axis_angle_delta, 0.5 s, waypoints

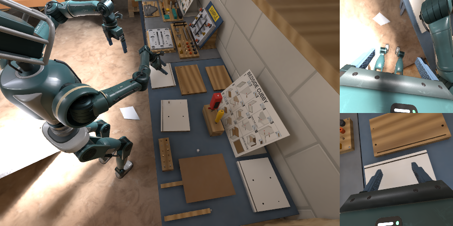R 677 -165 900, 44 -45 -78, -72 -70 -1, 80. L 452 7 1140, 0 0 -100, 0 -100 0, 110. Base. Camera -32 -716 1712, 43 31 -85, 59 -81 1

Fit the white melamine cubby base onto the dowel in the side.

right position: 1.2 0.5 -0.3; rotation: -0.80 -0.35 0.50 2.3
left position: 0.0 0.0 0.0
base: 0.0 -0.1 0.0
